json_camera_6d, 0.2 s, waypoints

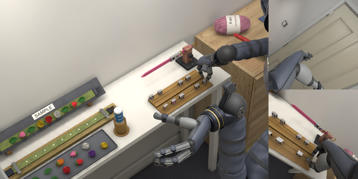R 312 -58 1986, 9 68 73, -60 -54 59, 8, tips 15 30 125, 16 63 126, 6 43 74, -10 40 66, -21 39 60. L 59 113 1092, -100 -1 2, 3 -77 64, 96, tips 15 12 123, 21 -106 124, 4 -106 125, -13 -107 122, -28 -104 102. Base. Camera 1486, -9 -68 -73
{"right": {"position": [0.312, -0.058, 1.986], "rotation": [-0.795, 0.489, -0.359, -0.600, -0.544, 0.586], "gripper": 0.008, "thumb": [0.015, 0.030, 0.125], "index": [0.016, 0.063, 0.126], "middle": [0.006, 0.043, 0.074], "ring": [-0.010, 0.040, 0.066], "little": [-0.021, 0.039, 0.060]}, "left": {"position": [0.059, 0.113, 1.092], "rotation": [-0.010, -0.636, -0.771, 0.025, -0.771, 0.636], "gripper": 0.096, "thumb": [0.015, 0.012, 0.123], "index": [0.021, -0.106, 0.124], "middle": [0.004, -0.106, 0.125], "ring": [-0.013, -0.107, 0.122], "little": [-0.028, -0.104, 0.102]}, "base": [0.000, 0.000, 0.000]}

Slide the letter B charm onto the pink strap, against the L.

{"right": {"position": [0.310, -0.047, 1.994], "rotation": [-0.781, 0.501, -0.373, -0.618, -0.533, 0.578], "gripper": 0.008, "thumb": [0.016, 0.030, 0.125], "index": [0.016, 0.064, 0.125], "middle": [0.006, 0.044, 0.074], "ring": [-0.010, 0.041, 0.066], "little": [-0.022, 0.039, 0.059]}, "left": {"position": [0.059, 0.113, 1.092], "rotation": [-0.009, -0.636, -0.771, 0.025, -0.771, 0.636], "gripper": 0.096, "thumb": [0.015, 0.012, 0.123], "index": [0.021, -0.106, 0.124], "middle": [0.004, -0.106, 0.125], "ring": [-0.013, -0.107, 0.122], "little": [-0.028, -0.104, 0.102]}, "base": [0.000, 0.000, 0.000]}
